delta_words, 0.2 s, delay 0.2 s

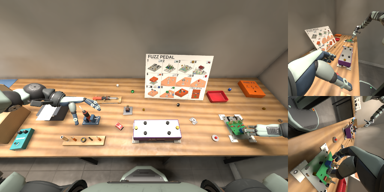R 562 576 214, 0 91 42, -100 0 -1, 32, tips 12 17 104, 20 61 105, 5 62 105, -8 34 55. L -239 419 225, 51 66 -56, -74 1 -67, 81, tips 13 10 103, 18 -89 104, 3 -89 105, -11 -90 102. Base. Head 0 52. Camera 644, 0 78 62, 100 0 0

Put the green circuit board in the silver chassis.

R left 5 down 2 away 7 tipnear 6 ccw 5 open 1t500500500i500500500m500500500r500500500 L right 0 B500500500 E500500
